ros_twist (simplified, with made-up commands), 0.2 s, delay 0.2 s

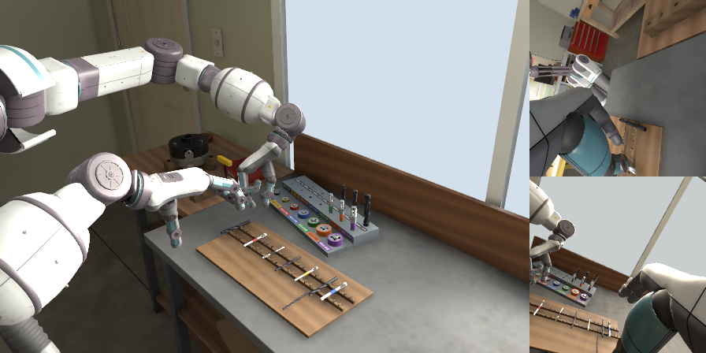R 578 162 282, 12 38 -92, 58 72 37, 119, tips 21 -14 152, 30 130 154, 6 130 154. L 494 562 98, 27 -44 -86, 90 43 6, 6, tips 21 -39 153, 24 -76 155, 9 -55 92. Base. Camera 1068 -556 790, -40 81 -44, 91 42 -5

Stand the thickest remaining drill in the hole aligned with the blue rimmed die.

right_twist: {linear: {x: 0.000, y: 0.000, z: 0.000}, angular: {x: 0.00, y: 0.00, z: 0.00}}
right_gripper: {position: 0.119}
right_thumb: {thumb_x: 0.000, thumb_y: 0.000, thumb_z: 0.000}
right_index: {index_x: 0.000, index_y: 0.000, index_z: 0.000}
right_middle: {middle_x: 0.000, middle_y: 0.000, middle_z: 0.000}
left_twist: {linear: {x: -0.073, y: -0.054, z: -0.011}, angular: {x: 1.02, y: -0.04, z: -0.68}}
left_gripper: {position: 0.006}
left_thumb: {thumb_x: 0.000, thumb_y: 0.000, thumb_z: 0.000}
left_index: {index_x: 0.000, index_y: 0.000, index_z: 0.000}
left_middle: {middle_x: 0.000, middle_y: 0.000, middle_z: 0.000}
cmd_vel: {linear: {x: 0.000, y: 0.000}, angular: {z: 0.00}}
